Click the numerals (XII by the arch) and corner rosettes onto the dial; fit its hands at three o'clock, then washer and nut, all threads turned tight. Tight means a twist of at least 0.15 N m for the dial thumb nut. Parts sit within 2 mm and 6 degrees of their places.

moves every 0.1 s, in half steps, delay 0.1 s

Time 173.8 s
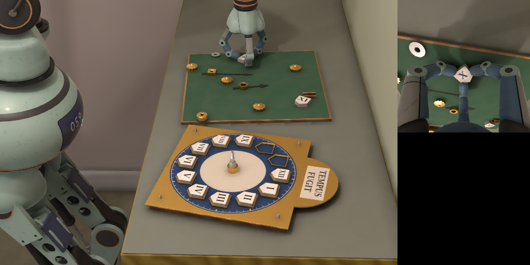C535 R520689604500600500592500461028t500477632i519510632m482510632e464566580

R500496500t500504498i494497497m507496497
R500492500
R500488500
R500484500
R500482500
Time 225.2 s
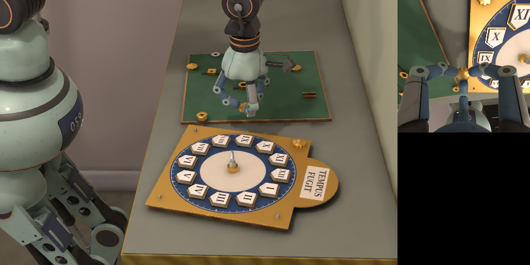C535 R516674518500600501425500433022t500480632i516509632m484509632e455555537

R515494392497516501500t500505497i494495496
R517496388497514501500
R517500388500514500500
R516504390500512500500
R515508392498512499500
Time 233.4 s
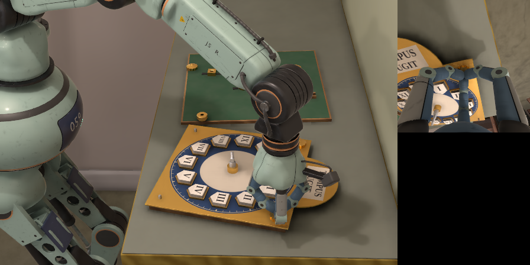C535 R526685453500600500412500452001t500491630i509505632m494504630e464592504

R506476535m486508502
R508476549t500497500i503502500m497502500
R514480568500498500500m502499500
R516484584m503498500
R517486597
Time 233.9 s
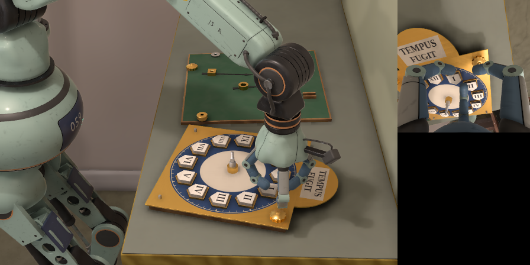C535 R528680464500600500413500451037t500475633i522513632m476514633e464583511

R518488606500498500500
R519490609
R519494609502498501500
R519496609502498501500
R519498609502496501500
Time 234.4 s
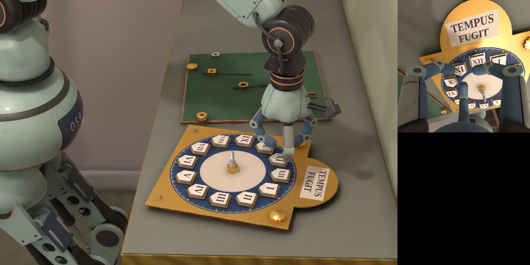C535 R533677492500600500413500450035t500474633i522513632m478513633e465572525

R519498609
R521500610500498500500
R519502607500498500500
R519504609500496500500
R519506609
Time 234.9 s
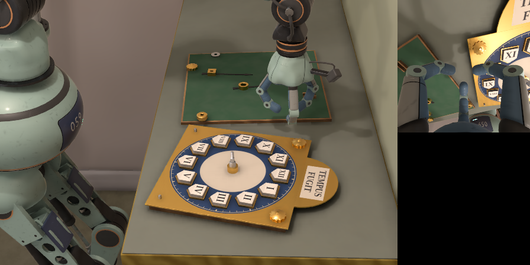C535 R539676525500600500415500447035t500474633i522513632m478513633e468568543

R520506611502498501500
R521506610502496501500
R519506607
R518506606500498500500
R519506609500498500500
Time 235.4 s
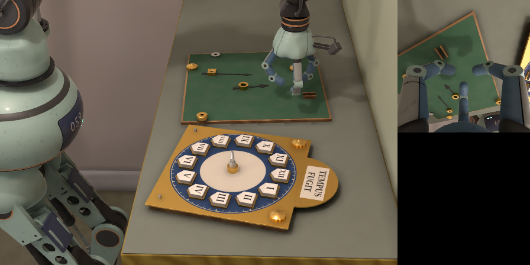C535 R545678555500600500416500445035t500474633i522513632m478513633e471571557

R519508607
R519508603
R515508590502498501500
R513508574
R510508556
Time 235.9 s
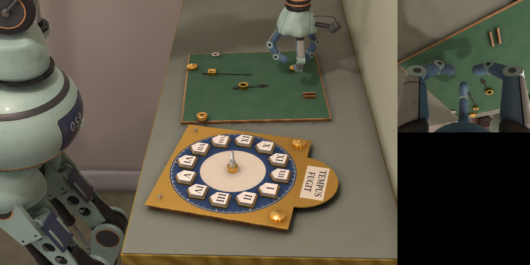C535 R549680581499600500417499444035t500474633i522513632m478513633e474578569

R508504540
R504504521
R501502509
R499502502
hold
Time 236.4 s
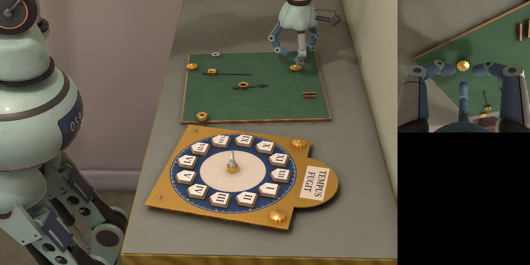C535 R550681589499600500417500444035t500474633i522513632m478513633e475580572

hold
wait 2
R500508500
R502518501500502500500
R502526501500506500500
R502530501498508499500
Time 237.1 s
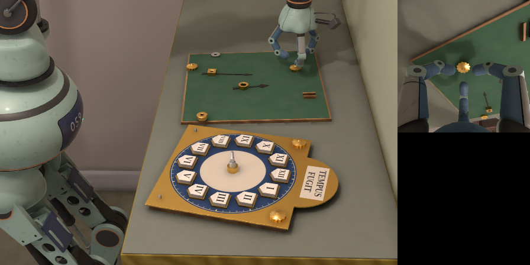C535 R551684589499600500416500445035t500474633i522513632m478513633e476582572

R500528500498506499500
R499522502500506500500
R499516502
R500510500
hold
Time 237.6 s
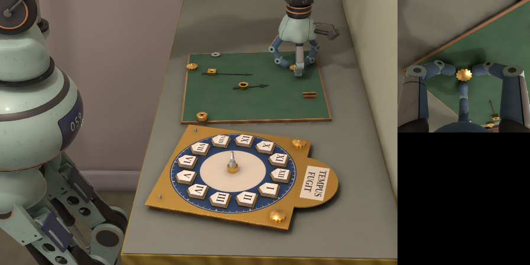C535 R551690589500600500414500449035t500474633i522513632m478513633e477585573

hold
Rt500505500i496498500m505498500
hold
Ri496498500m505497500
Rt500503500i496497500m505497500
Rt500503500i496497500m505497500
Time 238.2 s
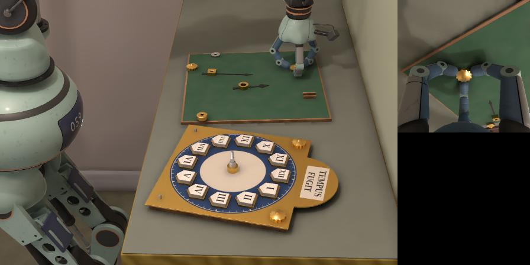C535 R551690589500600500414500449026t500479633i519511632m483510633e477585573

Rt500499500i499500500m501499499
Rt500502497i495498496m505497495
Rt500506495i490495493m510494492
Rt500509494i488493491m512493491
R500496500i489494493m511493493
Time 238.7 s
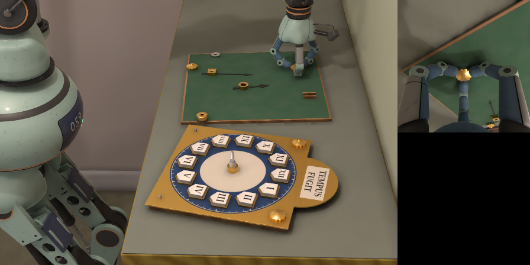C535 R551690589500600500414500449022t500480632i517509631m484509632e477585573

R500492500t500508496
R500488500
R500484500
R500480500
R500482500
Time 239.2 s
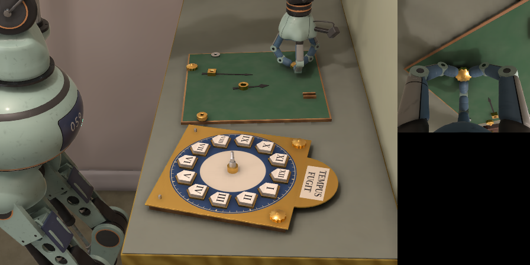C535 R551687589500600500414500449022t500480632i516509631m484509632e476583573

R500486500
R502490501
hold
hold
hold
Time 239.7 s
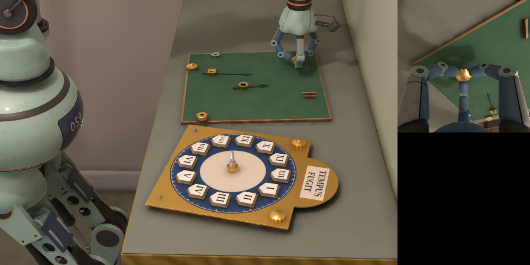C535 R551684589500600500414500449022t500480632i516509631m484509632e476582573

R495498491500502500500
R488496482
R479494468501506498500
R467494452500508500500
R456490433500510500500
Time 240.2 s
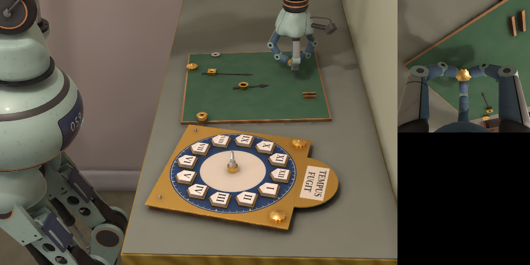C535 R546683583500600500412500453022t500480632i516509631m484509632e473576569

R449490419500514500500
R443492412500516500500
R440492409499520502500
R438492408499522502500
R438492408499524502500
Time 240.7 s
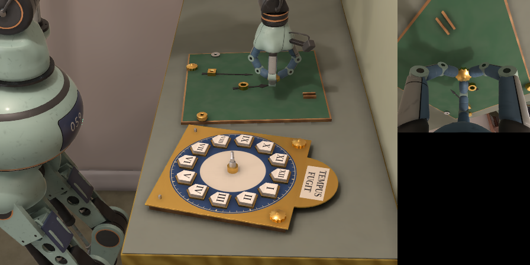C535 R533681561500600500406500466022t500480632i516509631m484509632e467565559

R440492409499528502500
R440492407499530502500
R439494406499532502500
R440494409498532499500
R440496409498532499500
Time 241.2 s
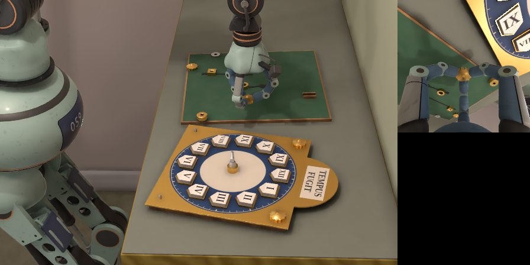C535 R516680536500600501400500492022t500480632i516509631m484509632e458556547

R438496408499532502500
R440498407499532502500
R440500407499532502500
R438500408499530502500
R438502408497530501500
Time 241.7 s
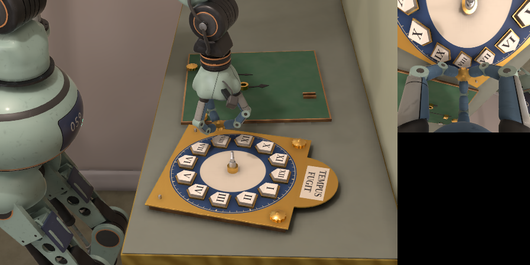C535 R500679511500600501403500523022t500480632i516509631m484509632e450551536

R440504407497526501500
R442504408500522500500
R441506410500520500500
R441508412497518501500
R447510418497514501500
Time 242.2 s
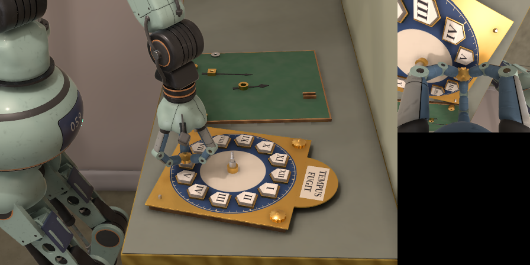C535 R483680486500600501410500544022t500480632i516509631m484509632e443551524

R454508427499512502500
R464508445499510502500
R474508462
R485508479498502499500
R493508491
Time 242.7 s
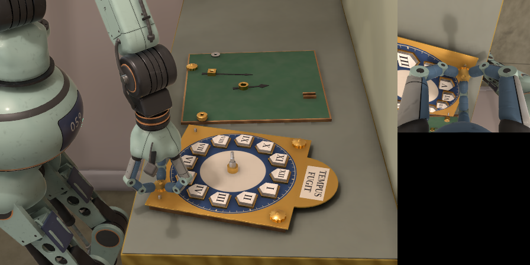C535 R472683469500600500414500551022t500480632i516509631m484509632e439554514

R499506497
hold
R500502500
Ri490493493
hold
